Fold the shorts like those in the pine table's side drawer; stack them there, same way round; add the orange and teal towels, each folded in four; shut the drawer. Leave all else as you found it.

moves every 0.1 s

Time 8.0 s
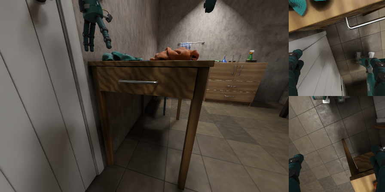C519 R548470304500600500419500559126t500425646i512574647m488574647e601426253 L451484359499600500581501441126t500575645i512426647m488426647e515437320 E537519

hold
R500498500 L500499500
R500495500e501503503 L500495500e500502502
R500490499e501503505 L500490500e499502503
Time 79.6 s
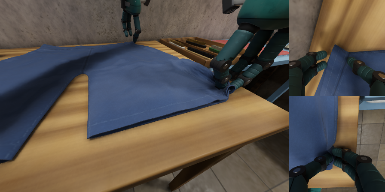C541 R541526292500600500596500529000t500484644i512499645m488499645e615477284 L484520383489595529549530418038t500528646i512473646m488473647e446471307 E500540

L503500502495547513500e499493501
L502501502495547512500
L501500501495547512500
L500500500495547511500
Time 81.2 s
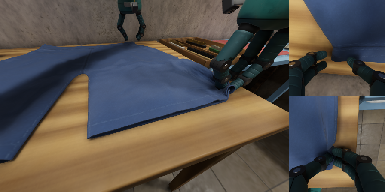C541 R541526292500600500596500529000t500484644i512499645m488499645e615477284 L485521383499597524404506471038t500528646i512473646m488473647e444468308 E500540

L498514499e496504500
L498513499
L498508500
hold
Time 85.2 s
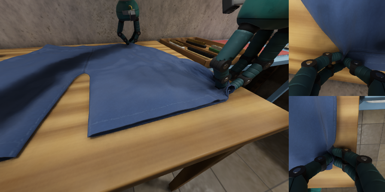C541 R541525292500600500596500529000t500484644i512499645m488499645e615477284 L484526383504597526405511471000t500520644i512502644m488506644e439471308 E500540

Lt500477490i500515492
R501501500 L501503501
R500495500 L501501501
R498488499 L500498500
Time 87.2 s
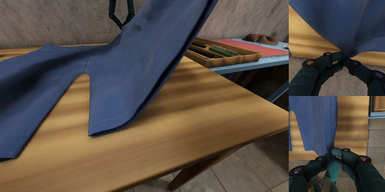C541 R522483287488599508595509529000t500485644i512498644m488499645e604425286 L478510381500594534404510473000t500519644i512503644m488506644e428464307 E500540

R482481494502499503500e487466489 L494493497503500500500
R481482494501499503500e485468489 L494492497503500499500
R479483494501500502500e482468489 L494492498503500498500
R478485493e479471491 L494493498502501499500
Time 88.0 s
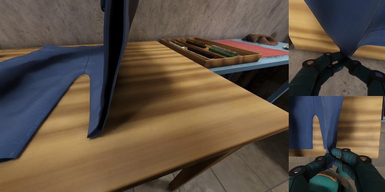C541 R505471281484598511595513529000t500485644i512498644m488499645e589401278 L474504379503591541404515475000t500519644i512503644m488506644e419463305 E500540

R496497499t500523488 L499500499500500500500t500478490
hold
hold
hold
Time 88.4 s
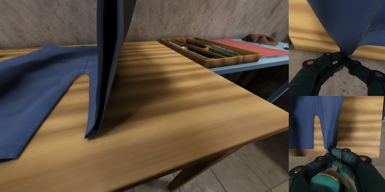C541 R505470281483598511595513529000t500485644i512498644m488499645e588400278 L474503379503591541404514475000t500519644i512503644m488506644e418463305 E500540

hold
hold
hold
hold
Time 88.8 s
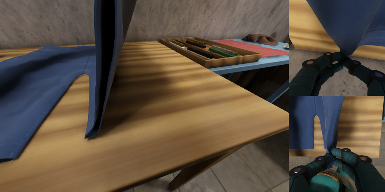C541 R505470281483598511595513529000t500485644i512498644m488499645e588400278 L473503379503591541404514475000t500519644i512503644m488506644e418463305 E500540

hold
hold
hold
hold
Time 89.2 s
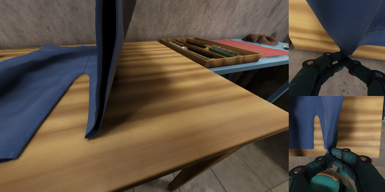C541 R505470281483598511595513529000t500485644i512498644m488499645e588400278 L474503379503591541404514475000t500519644i512503644m488506644e418463305 E500540

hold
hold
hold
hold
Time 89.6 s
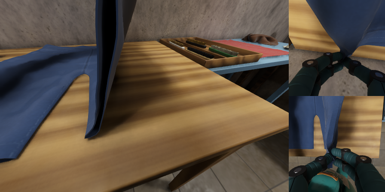C541 R505470281483598511595513529000t500485644i512498644m488499645e588400278 L474503379503591541404514475000t500519644i512503644m488506644e418463305 E500540

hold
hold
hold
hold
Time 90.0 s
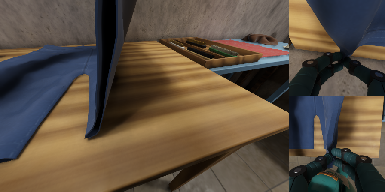C541 R505470281483598511595513529000t500485644i512498644m488499645e588400278 L474503379503591541404514475000t500519644i512503644m488506644e418463305 E500540

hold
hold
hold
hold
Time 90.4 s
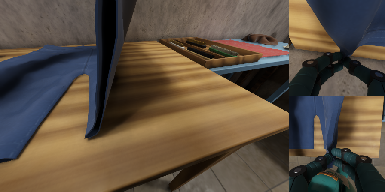C541 R505470281483598511595513529000t500485644i512498644m488499645e588400278 L474503379503591541404514475000t500519644i512503644m488506644e418463305 E500540

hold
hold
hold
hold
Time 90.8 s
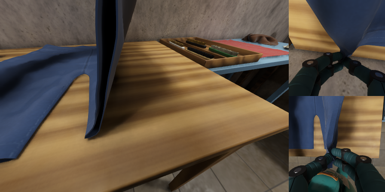C541 R505470281483598511595513529000t500485644i512498644m488499645e588400278 L474503379503591541404514475000t500519644i512503644m488506644e418463305 E500540

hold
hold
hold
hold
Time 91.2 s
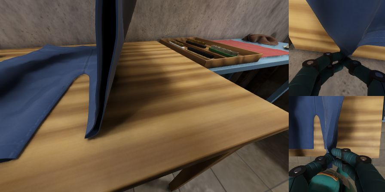C541 R505470281483598511595513529000t500485644i512498644m488499645e588400278 L474503379503591541404514475000t500519644i512503644m488506644e418463305 E500540

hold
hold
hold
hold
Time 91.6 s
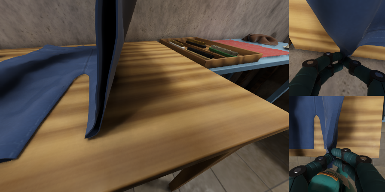C541 R505470281483598511595513529000t500485644i512498644m488499645e588400278 L474503379503591541404514475000t500519644i512503644m488506644e418463305 E500540

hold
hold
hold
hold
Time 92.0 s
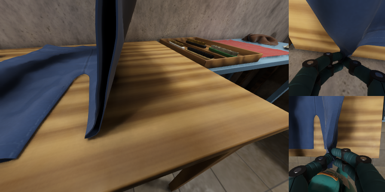C541 R505470281483598511595513529000t500485644i512498644m488499645e588400278 L474503379503591541404514475000t500519644i512503644m488506644e418463305 E500540

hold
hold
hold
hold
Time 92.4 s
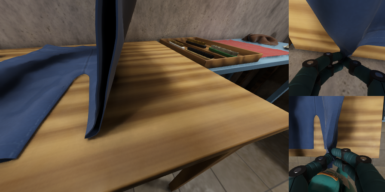C541 R505470281483598511595513529000t500485644i512498644m488499645e588400278 L474503379503591541404514475000t500519644i512503644m488506644e418463305 E500540

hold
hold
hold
B499503500
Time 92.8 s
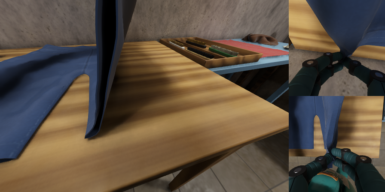C541 R505470281483598511595513529000t500485644i512498644m488499645e588400278 L474503379503591541404514475000t500519644i512503644m488506644e418463305 E500540

B498508500
B496513500
B495517500
B494521500
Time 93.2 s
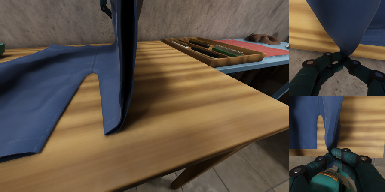C541 R505470281483598511595513529000t500485644i512498644m488499645e589400278 L474503379503591541404514475000t500519644i512503644m488506644e419463305 E500540

B493524500
B491528501
B490531501
B490534500
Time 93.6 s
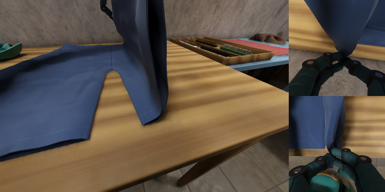C541 R505470281483598511595513529000t500485644i512498644m488499645e590400278 L474503379503591541404514475000t500519644i512503644m488506644e420463305 E500540

B490536500
B489537500
B489538500
B488538500
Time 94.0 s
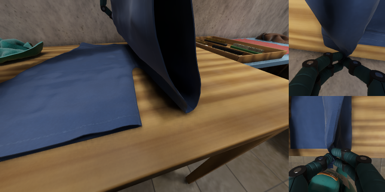C541 R505470281483598511595513529000t500485644i512498644m488499645e590400278 L474503379503591541404514475000t500519644i512503644m488506644e420464305 E500540

B489537501
B489536501
R500500500 B490535500
B490533500
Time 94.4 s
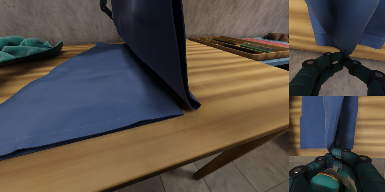C541 R505470281484598511595513529000t500485644i512498644m488499645e590400278 L474503379503591541404515475000t500519644i512503644m488506644e420463305 E500540

B491530500
B492527500
B493523500
B494519501
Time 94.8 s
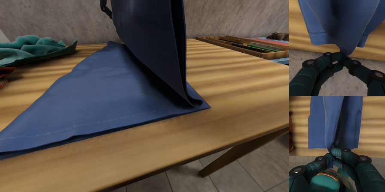C541 R505470281484598511595513529000t500485644i512498644m488499645e589400278 L474503379503591541404515475000t500519644i512503644m488506644e419463305 E500540

B495515501
B497510500
B499505500
L501500501
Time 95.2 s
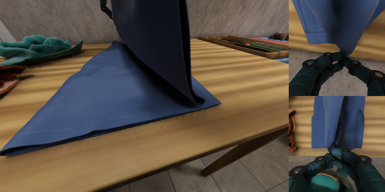C541 R505470281484598511595513529000t500485644i512498644m488499645e588400278 L474503379503591541404515475000t500519644i512503644m488506644e418463305 E500540

hold
hold
hold
hold
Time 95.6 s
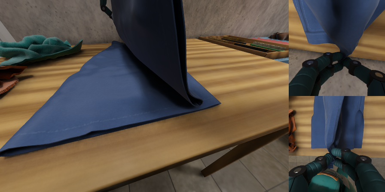C541 R505470281483598511595513529000t500485644i512498644m488499645e588400278 L473503379503591541404515475000t500519644i512503644m488506644e418463305 E500540

hold
E501499
E516489
E542470
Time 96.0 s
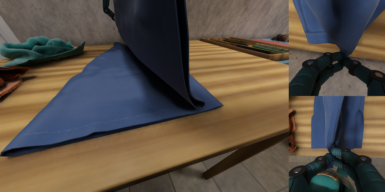C539 R506471281484598512596513526000t500485644i512498644m488499645e590400275 L478504380504591541404514478000t500519644i512503644m488506644e421464307 E502539

E568452
E576446
E561457
hold
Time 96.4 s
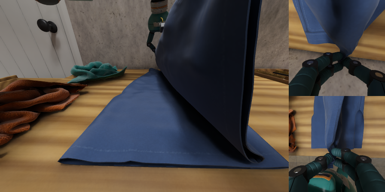C528 R520475276488598516599513498000t500485644i512498644m488499645e599405247 L521508378515591539401514505000t500519644i512503644m488506644e445468325 E518527

hold
hold
hold
hold
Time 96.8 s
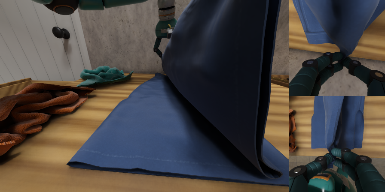C526 R522475275488598516599513495000t500485644i512498644m488499645e599405244 L526509378517591538401514508000t500519644i512503644m488506644e448469326 E520526

hold
hold
E489503
E464510
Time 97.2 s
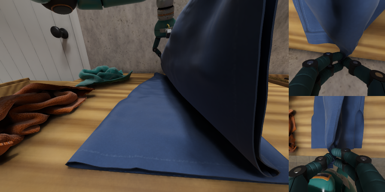C527 R521475276488598516599513497000t500485644i512498644m488499645e599405246 L522508378516591538401514506000t500519644i512503644m488506644e446469325 E519526

E432520
E408527
E404529
E422524
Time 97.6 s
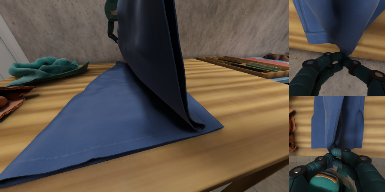C533 R503473280483598510594513533000t500485644i512498644m488499645e586403280 L468506377501591542405514471000t500519644i512503644m488506644e415466301 E498532

E453514
hold
hold
hold
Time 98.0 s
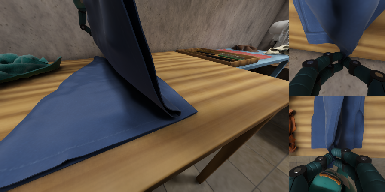C535 R497472280482598508589513543000t500485644i512498644m488499645e580402290 L451505372497591541409514461000t500519644i512503644m488506644e408466291 E492534

hold
hold
hold
R504498501 L502499501
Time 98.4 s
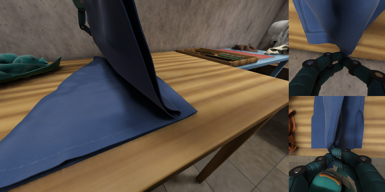C535 R497472280482598508589513543000t500485644i512498644m488499645e580402290 L451505372497591541409515460000t500519644i512503644m488506644e408465291 E491534

R508495503 L505498503501500500500
R513493506 L509497504
R516491507 L511496505501500499500
R517491507e520509498 L511496506502501499500
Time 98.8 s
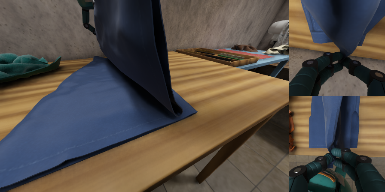C535 R503469283482598508589513543000t500485644i512498644m488499645e586404289 L455504374497590543409516461000t500519644i512503644m488506644e411465292 E491534

R518492508e520513501 L511495506502501499500
R518495508e520513500 L512496506502500499500
R519497508 L512496506502500499500
R519498508 L511496506502501499500
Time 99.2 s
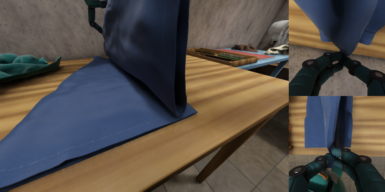C535 R511467287482598508589513543000t500485644i512498644m488499645e595409288 L460502377499589545409518462000t500519644i512503644m488506644e414464293 E491534

R519498508 L510495506
R515499507 L508497505501500499500
R511500505 L507498504
R506500502 L503499502501500500500
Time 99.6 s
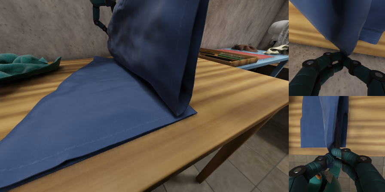C535 R516467289482598508589513543000t500485644i512498644m488499645e602412286 L464501379500589546409520462000t500519644i512503644m488505644e418464295 E491534

hold
hold
L500500500
hold
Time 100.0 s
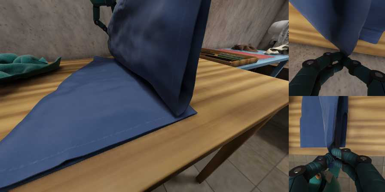C535 R517467289482598508589513543000t500485644i512498644m488499645e602413286 L464501379500588547409520462000t500519644i512503644m488505644e418464295 E491534

hold
hold
hold
hold
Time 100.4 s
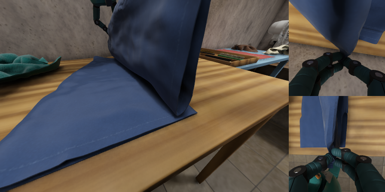C535 R516467289482598508589513543000t500485644i512498644m488499645e602412286 L464501379500588547409520462000t500519644i512503644m488505644e418464295 E491534

hold
hold
hold
hold
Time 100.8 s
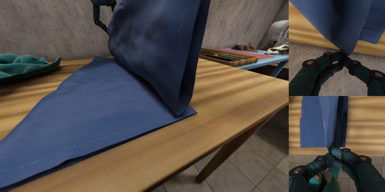C535 R516467289482598508589513543000t500485644i512498644m488499645e602412286 L464501379500588547409520462000t500519644i512503644m488505644e418464295 E491534

R502497502 L502498501
R505494504 L505496502501500499500
R510493506 L509494504502501498500
R513492508 L512493504
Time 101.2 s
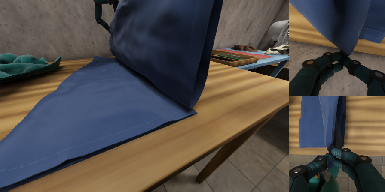C535 R519465292482598508589513543000t500485644i512498644m488499645e604413285 L466499380502588548410522463000t500519644i512503644m488505644e419463295 E491534

R514493508 L513491504501501498500
R513494508 L513491504501500498500
R511496507 L510492504502500498500i500515492
R509498505e506508500 L507495503
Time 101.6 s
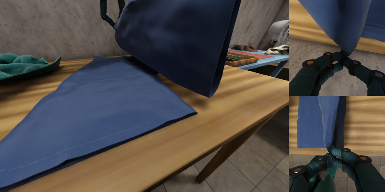C535 R524462295482598508589513543000t500485644i512498644m488499645e609416283 L471495382504587550410525464000t500519644i512503644m488505644e423462296 E491534

R505500503 L503498501
hold
L500500500
hold
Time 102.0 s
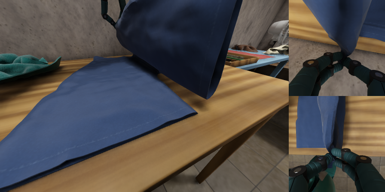C535 R525463295482598508589513543000t500485644i512498644m488499645e610418283 L472495382504587550410525464000t500519644i512503644m488506644e424461296 E491534

hold
hold
hold
hold
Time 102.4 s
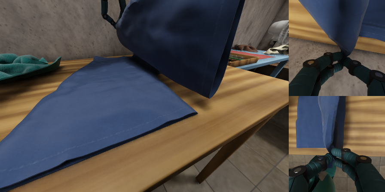C535 R525463295482598508589513543000t500485644i512498644m488499645e610418283 L472495382504587550410525464000t500519644i512503644m488506644e424461296 E491534

hold
hold
hold
hold
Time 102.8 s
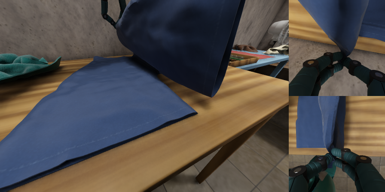C535 R525463295482598508589513543000t500485644i512498644m488499645e610418283 L472495382504587550410525464000t500519644i512503644m488506644e424461296 E491534

hold
hold
hold
hold
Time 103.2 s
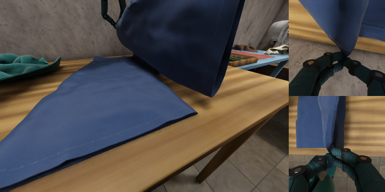C535 R525463295482598508589513543000t500485644i512498644m488499645e610418283 L472495382504587550410525464000t500519644i512503644m488506644e424461296 E491534

R496506497 L498504500
R492513494 L496507499
R490516493 L495509499
R490515493 L496509499
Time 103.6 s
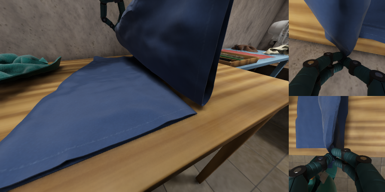C535 R522468293482598508589513543000t500485644i512498644m488499645e608417285 L470498381504587550410525464000t500519644i512503644m488506644e422463296 E491534

R487515491499500499500 L495509498500501499500
R483515490499500497500 L494508497501501497500
R480514490498500496500 L492508497501501497500
R480514490498500496500 L492508498501501497500
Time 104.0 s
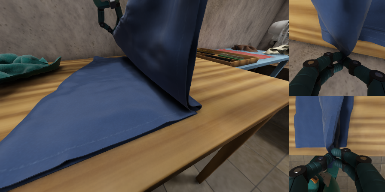C535 R515474289487599506590509543000t500485644i512498644m488499645e599415291 L468502380508586551410528466000t500519644i512503644m488506644e418466294 E491534

R482516491498501497500 L492509497500501497500
R482517491499500497500 L492508497500500497500
R482517491499500497500e471494511 L493508497501500498500
R481517491498500497500e470489506 L493508497501501498500
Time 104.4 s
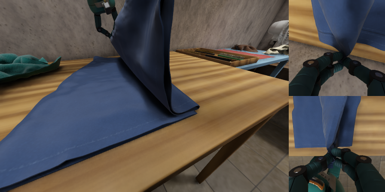C535 R507482285492600504590506542000t500485644i512498644m488499645e586413296 L465505379511585552411532466000t500519644i512503644m488506644e413470292 E491534

R482517491498500497500e469482499 L492509497501501498500t500478490
R482517492498500497500e467478494 L492508497501501498500
R482517492498500497500e465479493 L492508496501500498500
R482517492498500497500e464483493 L492508496501500498500i500515491
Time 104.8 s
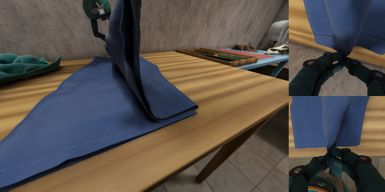C535 R499490281497600502591502542000t500485644i512498644m488499645e572405295 L461509378514584553412535467000t500519644i512503644m488506644e408473290 E491534

R482517491498500497500e463486493 L492508497501501498500
R482518491499500497500e462489493 L492508497501501498500
R481518491500500497500e458488489 L493507497501501498500
R481519491501500496500e453487483 L493508498500501497500
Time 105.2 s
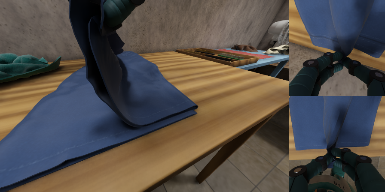C535 R491498277502600501591498542000t500485644i512498644m488499645e554399291 L458512376517583554413538469000t500519644i512503644m488506644e403476287 E491534

R480519490502500496500e451489480 L493507498500501497500
R480519490502500495500e452495481 L493508497500501497500
R480519490502500495500e454499481 L493507497500501497500
R480519490502500496500e457503482 L493508497500501497500
